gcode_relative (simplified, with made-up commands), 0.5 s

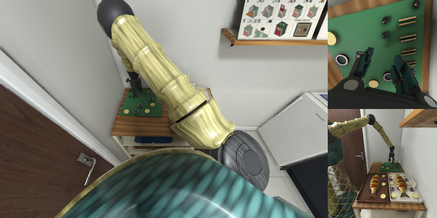R 839 -364 93, 0 0 -100, 32 -95 0, 56. Base. Head -40 50. Camera 109 -50 790, 49 -41 -77, -65 -76 0

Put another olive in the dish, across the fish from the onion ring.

G91 G1 X36.7 Y22.8 Z-13.0 A0.2 B0.2 C1.9 S55.8
